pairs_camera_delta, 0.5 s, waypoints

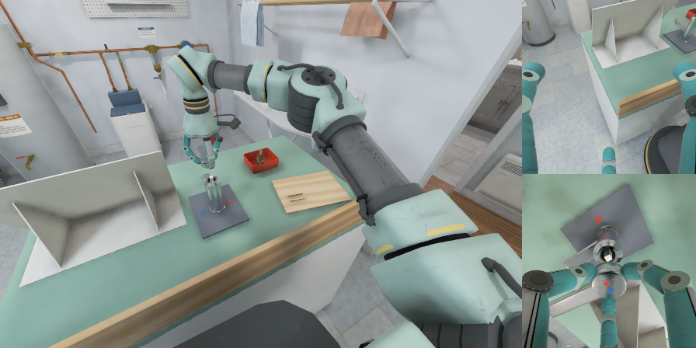R -155 -41 594, 0 78 63, -53 53 -66, 35, tips 0 -25 145, 22 12 146, -23 13 146. L -533 253 42, -11 -14 98, 85 -53 2, 142, tips 0 82 147, 71 -41 147, -71 -41 147. Base. Head -25 39. Camera 555, 0 -78 -63

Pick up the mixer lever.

R: position x=+2 y=+34 z=+28 rotation rx=+0.0 ry=+0.8 rz=+0.6 grip=-15 thumb thumb_x=+0 thumb_y=+24 thumb_z=-13 index index_x=-32 index_y=-18 index_z=-21 middle middle_x=+33 middle_y=-19 middle_z=-22 | L: position x=+0 y=+0 z=+0 rotation rx=-0.1 ry=+0.0 rz=+0.1 | base forward=+0 left=+0 turn_left=+0.0
